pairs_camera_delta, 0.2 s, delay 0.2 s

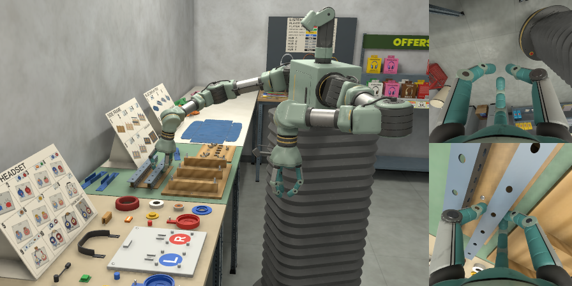R -238 117 1932, -19 93 31, 97 23 -9, 23, tips 0 -35 147, 6 10 147, -6 10 147. L 211 148 1300, -1 96 29, -20 -29 94, 21, tips 0 19 146, 16 -9 147, -16 -9 147. Base. Camera 702, 1 -96 -29

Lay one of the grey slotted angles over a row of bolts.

R: position x=+1 y=-7 z=-2 rotation rx=+0.0 ry=-0.2 rz=+0.5 grip=-16 thumb thumb_x=+0 thumb_y=+17 thumb_z=-6 index index_x=-17 index_y=-16 index_z=-13 middle middle_x=+17 middle_y=-16 middle_z=-12 | L: position x=-1 y=+0 z=+0 rotation rx=+0.0 ry=+0.0 rz=+0.0 grip=+1 thumb thumb_x=+0 thumb_y=+0 thumb_z=+1 index index_x=+0 index_y=+0 index_z=+0 middle middle_x=+0 middle_y=+0 middle_z=+0 | base forward=+0 left=+0 turn_left=+0.0
